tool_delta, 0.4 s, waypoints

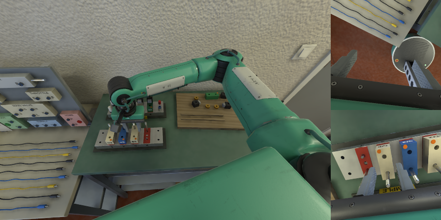R -135 463 299, -1 100 0, -100 -1 -5, 39. L -532 273 77, 0 100 0, 94 0 34, 110. Base. Head -20 49. Camera 563, 0 75 66, 100 0 0

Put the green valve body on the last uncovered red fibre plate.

R478463428500500491505 L500500500500500500500 B500500500
